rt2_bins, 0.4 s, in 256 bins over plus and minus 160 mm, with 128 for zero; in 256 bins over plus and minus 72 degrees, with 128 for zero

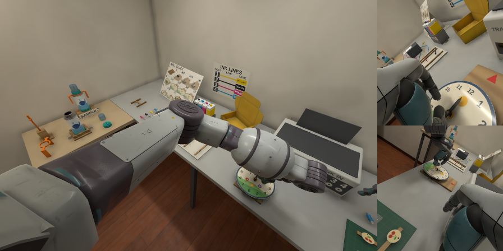R 651 -553 137, -12 4 -99, 19 98 2, 82, tips 22 -12 152, 22 127 153, 9 54 93. L 627 -110 72, 2 14 -99, -57 -81 -13, 4, tips 24 -40 133, 26 -76 136, 9 -54 93. Base. Camera 152 32 717, 69 29 -66, 39 -92 0

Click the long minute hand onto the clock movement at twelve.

0 107 191 136 129 130 114 138 128 139 128 128 116 128 128 128 128 160 174 163 125 127 117 246 128 128 128 128 128 128 128 128 128 128 128 128
